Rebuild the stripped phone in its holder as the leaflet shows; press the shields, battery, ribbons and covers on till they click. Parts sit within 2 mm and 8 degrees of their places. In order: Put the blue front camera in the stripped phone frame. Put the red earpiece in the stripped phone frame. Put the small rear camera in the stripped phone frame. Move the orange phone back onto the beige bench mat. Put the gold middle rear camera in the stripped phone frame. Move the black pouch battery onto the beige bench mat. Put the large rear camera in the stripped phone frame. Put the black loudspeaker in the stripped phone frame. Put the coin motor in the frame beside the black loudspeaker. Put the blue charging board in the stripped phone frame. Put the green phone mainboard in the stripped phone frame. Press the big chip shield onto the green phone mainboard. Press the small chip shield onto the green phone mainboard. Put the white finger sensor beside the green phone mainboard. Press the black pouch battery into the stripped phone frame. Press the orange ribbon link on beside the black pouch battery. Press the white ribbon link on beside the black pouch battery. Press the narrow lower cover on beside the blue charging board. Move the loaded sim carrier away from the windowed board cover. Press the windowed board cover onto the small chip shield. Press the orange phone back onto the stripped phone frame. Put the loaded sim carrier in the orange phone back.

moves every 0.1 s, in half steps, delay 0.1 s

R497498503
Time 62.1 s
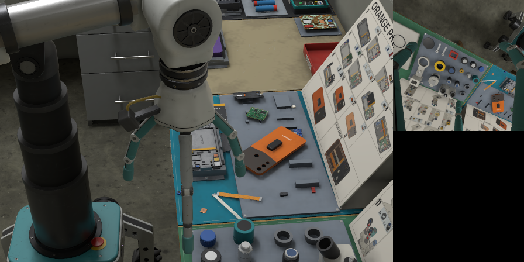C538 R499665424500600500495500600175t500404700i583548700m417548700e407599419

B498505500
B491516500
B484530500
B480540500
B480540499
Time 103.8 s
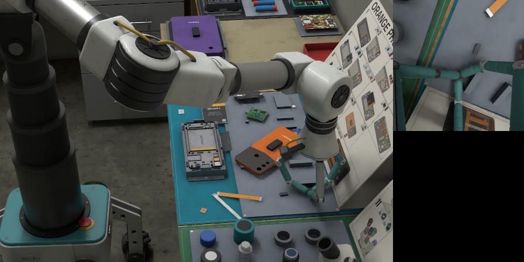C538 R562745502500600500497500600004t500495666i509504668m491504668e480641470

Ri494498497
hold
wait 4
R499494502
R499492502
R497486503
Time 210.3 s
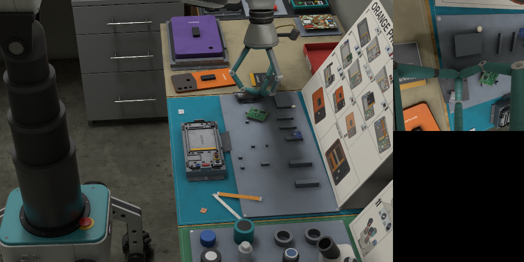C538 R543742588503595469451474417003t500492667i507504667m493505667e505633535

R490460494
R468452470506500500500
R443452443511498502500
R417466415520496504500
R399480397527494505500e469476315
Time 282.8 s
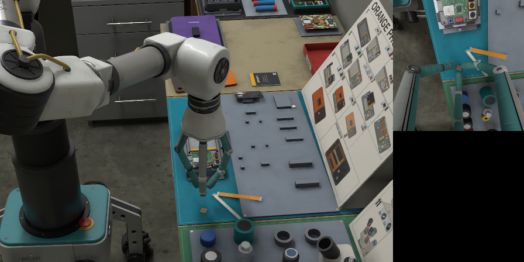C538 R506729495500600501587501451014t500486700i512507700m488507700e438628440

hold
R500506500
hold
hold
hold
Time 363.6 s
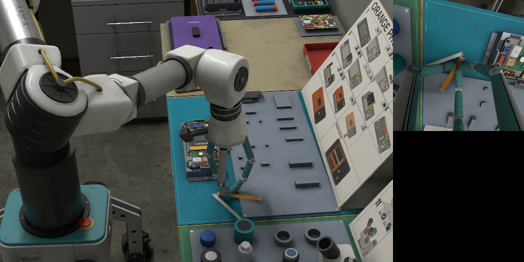C538 R519738504505600500525499597003t500488699i505503699m495503700e447641447

Ri491495497m509495497
Rm508495497
R497500500
hold
hold
Rt500504498
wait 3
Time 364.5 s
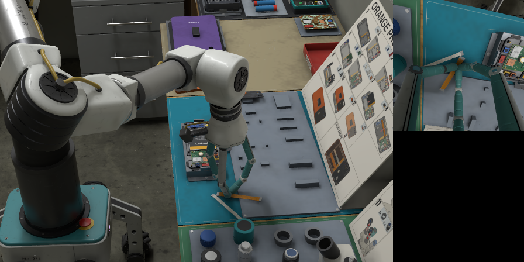C538 R519738504506600500525499597000t500491698i505503699m496503699e447641447

R497498500
R497496500
R497490500
R497470503
R495450512500504500500
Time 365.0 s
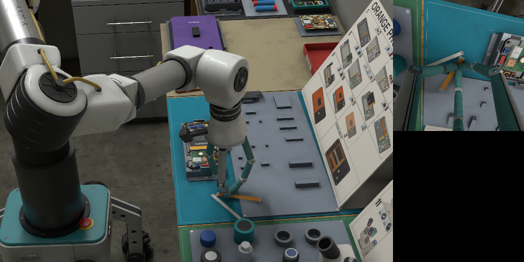C538 R519738503505600500525499597000t500491698i505502699m496502699e447641447

R485428542502522501500
R473422574502546501500
R460438608503576503500
R453460625505598504500
R449482633503612505500
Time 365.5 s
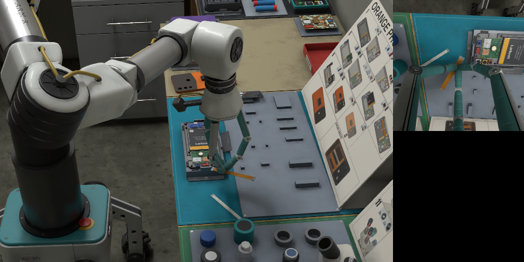C538 R516726513505600500545498589000t500491698i505502699m496502699e449641448

R449492633503616505500e551564554
R447500634503612505500
R450508628502604504500
R461524601502580504500
R475536566500556503500
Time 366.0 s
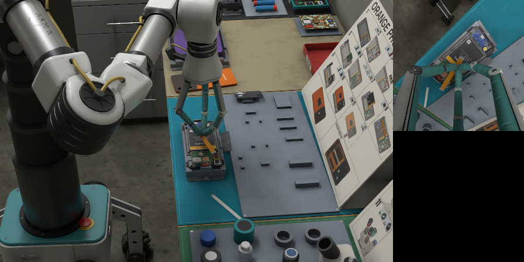C538 R505724539501600500594499533000t500491698i505502699m496502699e460655460

R485532532502530501500
hold
hold
R499502502
R499500502
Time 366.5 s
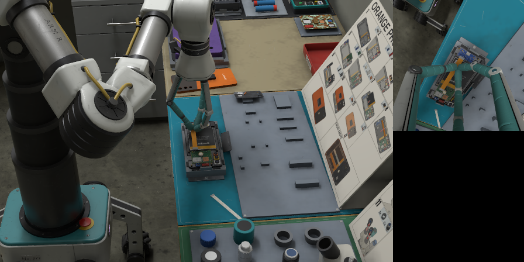C538 R502730548500600500600500509000t500491698i505502699m496502699e462662466

hold
hold
hold
R500498506
R503498508
R503500508
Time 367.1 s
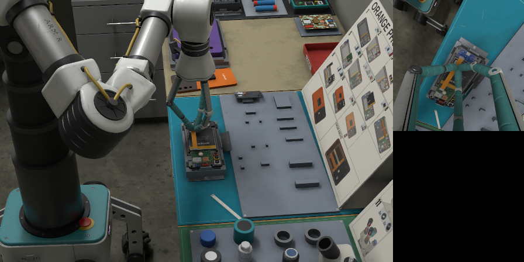C538 R502730548500600500600500509000t500491698i505502699m496502699e462662466

R500504506
hold
R497504503
R497504503
R497506503
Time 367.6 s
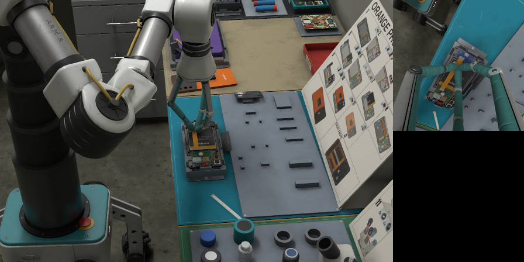C538 R503731548500600500600500509000t500491698i505502699m496502699e462662467

hold
R499504502
R499504502
R499498502
hold
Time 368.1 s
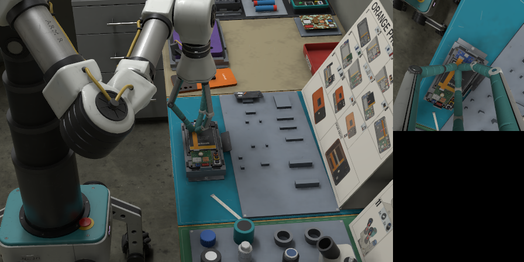C538 R503732549500600500600500509000t500490698i505502699m496502699e462663467

hold
hold
hold
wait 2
Rt500504499i494497497m506497497
Rt500500501i500501499m500501499
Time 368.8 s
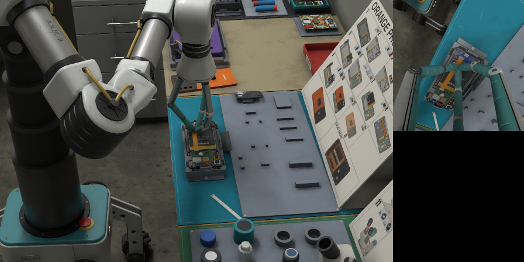C538 R503732549500600500600500509000t500490698i505502699m496502699e462663467

Rt500497501i506504500m494504500
Rt500495501i507505501m493505501
hold
hold
Rt500498500i502501500m498501500
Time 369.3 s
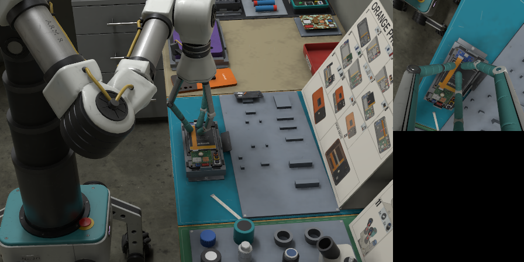C538 R503731549500600500600500509013t500486699i511506699m489506699e462663467

Rt500499500
Rt500501500
Rt500501500
R499496502
R499494502
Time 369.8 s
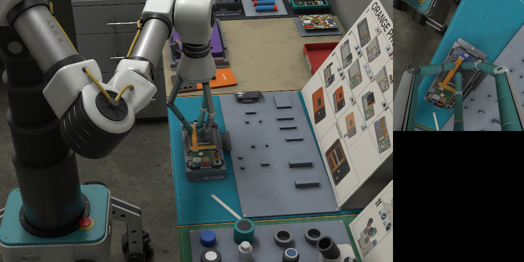C538 R503732549500600500600500509015t500486699i512507699m488507699e462663467

R499490502
R497486503
R497486503
hold
hold
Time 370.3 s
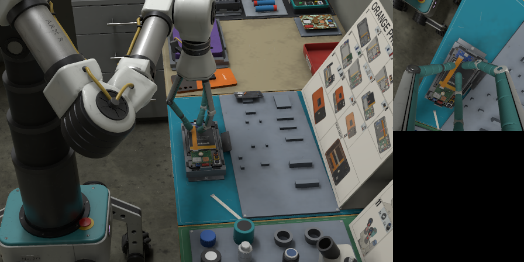C538 R503730549500600501600500509015t500486699i512507699m488507699e462662467

hold
R499494486t500501500i499499500
R499494473t500503499i496498499m504498499
R500498463t500507498i492495497m508495497
R499506465t500500501i500500501m500500501
R498508475t500497501i503502501m497501501
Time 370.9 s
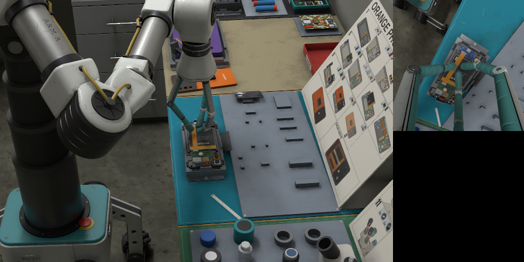C538 R503729545500600500600500509007t500490698i508505698m492505698e460660464

Rt500496501
hold
hold
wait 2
R499500502
R499502502
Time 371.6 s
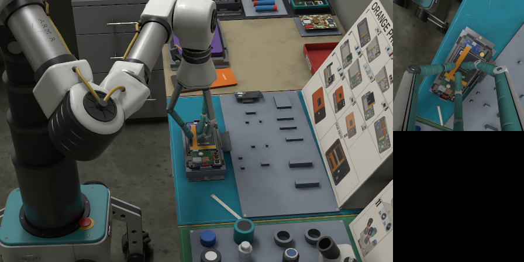C538 R503730542500600500600500509013t500487699i511507699m489506699e458659462

R499504502
R497506503
R497506503
hold
R499498502
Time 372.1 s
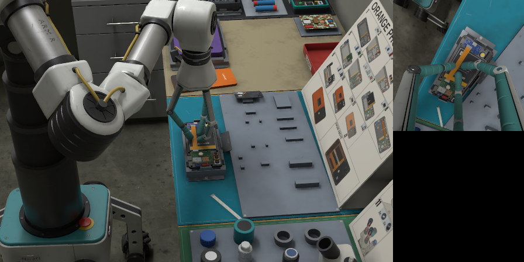C538 R503732542500600500600500509013t500487699i511507699m489506699e458660462

hold
Rm500501501
Ri500500501
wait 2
Rt500502500i498498500m503499500
Rt500504500i495497500m505498500
Rt500505500m505497500
Rt500504500i495497500m505497500
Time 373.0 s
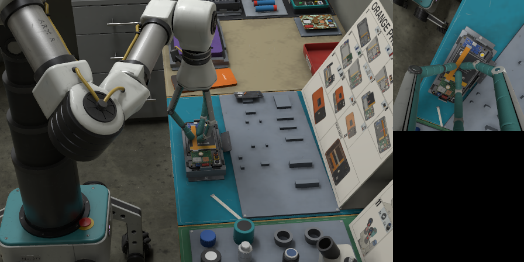C538 R503731542500600500600500509007t500490699i509505700m492505700e458660462

Rt500504501i495497500m505497500
Rt500504500
Rt500502499i497498498m503498498
Rt500505497i492495496m508495496
R499500502t500507497i489494495m510494495
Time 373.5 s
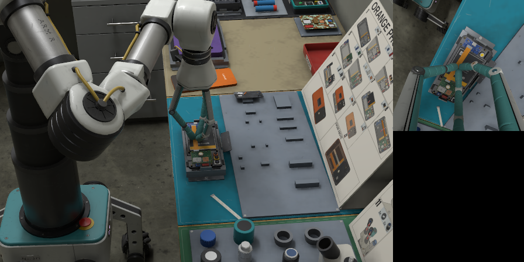C538 R503731542500600500600500509002t500492700i506504700m495503700e458660462

hold
hold
R497500503i491494496
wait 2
Rt500506498i493495496m508495496
Rt500502499i498498498m502498498
Rt500497500i504502499m496502499
Rt500495500i506503500m494503500
R499498502t500494501i506502501m493503501
Rm496502501
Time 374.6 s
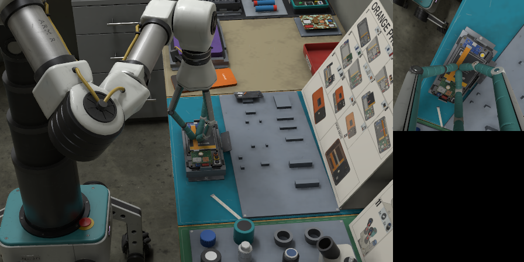C538 R503732542500600500600500509006t500490699i508505699m492505699e458660462

Rt500497501
Rt500499500i502501500
hold
Rt500501500i502501500
R499496502t500501500i501500500
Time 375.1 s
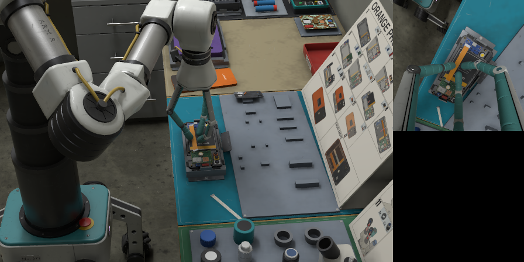C538 R503731542500600500600500509014t500486699i512507699m489506699e458660462

Ri499500500
R499492502i499500500m498500500
R499488502m500499500
R499486502m501500500
Rm501500500
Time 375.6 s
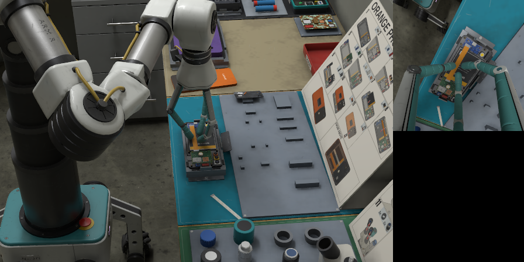C538 R503731542500600500600500509014t500487699i511507699m488506700e458659462

R497494503
hold
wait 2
R499500502498504499500
R499504502498508499500
hold
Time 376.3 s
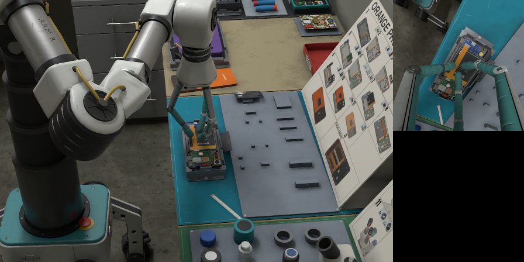C538 R503730542500600500600500509013t500487699i511507699m489507700e458659462

R499502502500506500500
hold
hold
hold
hold
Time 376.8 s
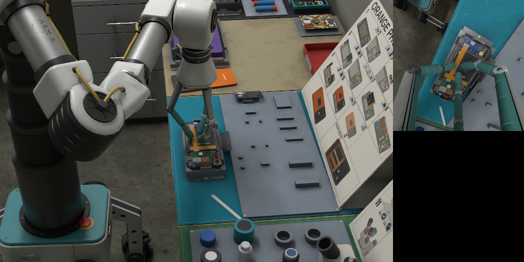C538 R503730542500600500600500505013t500487699i511507699m489507700e458660462

R496500502
R496502502
R496504502
R499506502
R499506502
R499504502
R499498502
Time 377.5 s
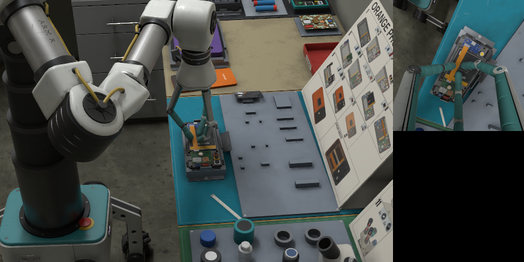C538 R503731542500600500600500505013t500487699i511507699m489506699e458660462

hold
hold
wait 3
Rt500503500i498498500m503499500
Rt500505500i496497500m504498500
R497500503t500505500m504498500
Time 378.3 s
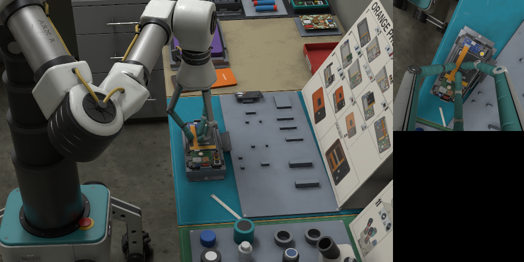C538 R503731542500600500600500505010t500489699i510506699m490506699e458660462

Rt500505500i496498500m504497500
Rt500505500i496498500m505497500
R497500503t500505500i495497500
Rt500500499m506496499
Rt500504499i496497498m506496498
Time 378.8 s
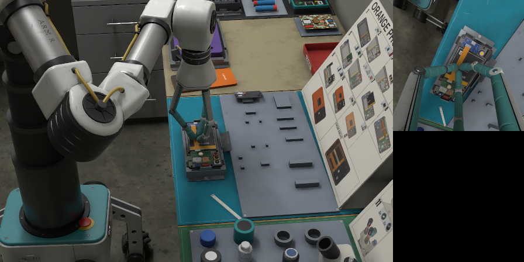C538 R503731542500600500600500505003t500493700i506504701m491505701e458660462

R497500503t500508497i491494495m510494495
Rt500510497m509494495
hold
R499500502t500508497
hold
R499500502
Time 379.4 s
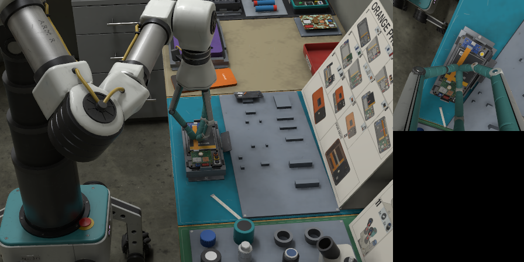C538 R503731542500600500600500505000t500494699i504505700m495505699e458660462

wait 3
Rt500503498i496495497m504496497
Rt500497500i503499499m498499499
Rt500493500i507502500m494501500
Rt500493501m494502501
Rt500493501i505502501
hold
hold
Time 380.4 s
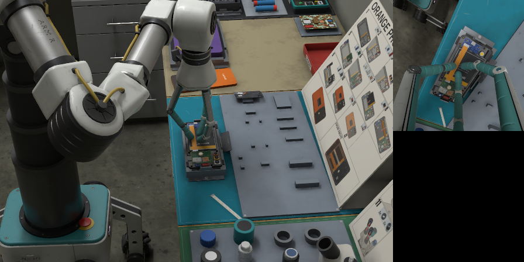C538 R503732542500600500600500505011t500487699i510506699m490506699e458660462

Rt500499501
hold
R499498502m498502501
R499498502m499501500
R499496502t500500501
R499490502t500501500i499500500
R499486502m501500500
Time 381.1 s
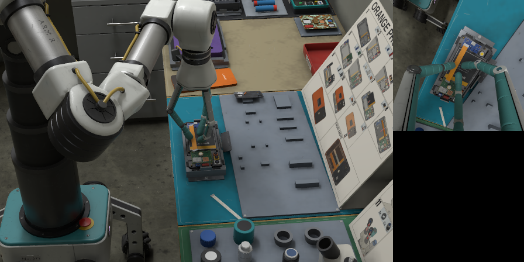C538 R503731542500600500600500505015t500486700i512507700m488507700e458660462

hold
hold
hold
hold
R497500503500498500500
R497502503
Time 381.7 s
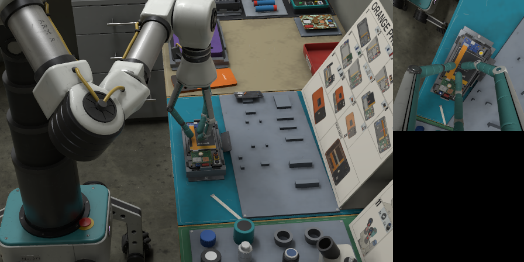C538 R503730542500600500600500505013t500487700i511506700m489507700e458660462

hold
R499502502500498500500
R499500502
hold
hold
hold
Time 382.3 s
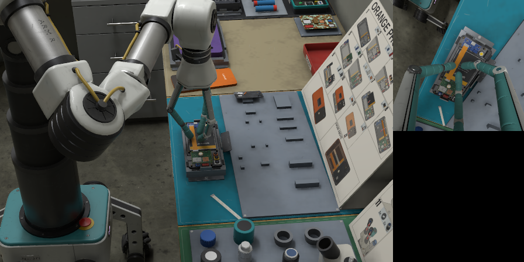C538 R503731542500600500600500506013t500487700i511506700m489507700e458660462

hold
R499500502
R497502503
R497504503
R497506503
R499506502
hold
R499498502i501500500
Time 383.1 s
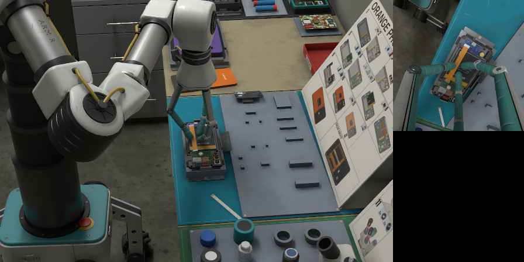C538 R503731542500600500600500506013t500487700i511506700m489507700e458660462

hold
hold
Rm499499500
Rt500500499
hold
